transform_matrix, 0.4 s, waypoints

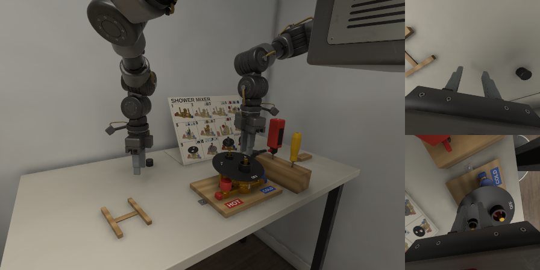R 416 -17 132, 0 0 -100, -99 17 0, 25. L 595 296 61, 0 -1 -100, 81 -59 1, 44. Base. Camera -74 506 386, 79 -54 -29, -56 -83 4
right matrix: -0.168 -0.986 0.000 0.416 -0.986 0.168 0.002 -0.017 -0.002 0.001 -1.000 0.132; gripper: 0.025
left matrix: 0.592 0.806 0.003 0.595 0.806 -0.592 -0.005 0.296 -0.003 0.005 -1.000 0.061; gripper: 0.044
base: 0.000 0.000 0.000

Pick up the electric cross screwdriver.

right matrix: 0.456 -0.890 -0.007 0.414 -0.890 -0.456 0.002 -0.070 -0.005 0.005 -1.000 0.206; gripper: 0.041
left matrix: 0.592 0.806 0.003 0.595 0.806 -0.592 -0.005 0.296 -0.002 0.006 -1.000 0.062
